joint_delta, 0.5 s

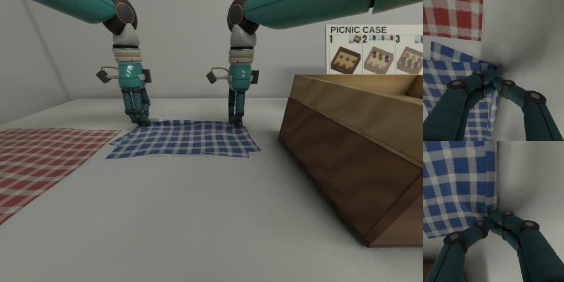R joints 98 32 -73 61 84 -85 48, 603 -72 822, 0 -1 -100, 100 1 0, 0, tips 0 -6 145, 12 3 146, -12 2 146. L joints 104 50 -93 71 -80 72 41, 601 196 824, 0 0 -100, 100 1 0, 0, tips 0 7 144, 12 -4 146, -12 -2 145. Torso joints 430. Base. Head 0 30. Camera 193 0 989, 87 0 -50, 0 -100 0

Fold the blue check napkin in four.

R500500500500500501500500t500529481i500478487m500479488 L503503501502501503500543t500524502i500474501m500473502 B500500500
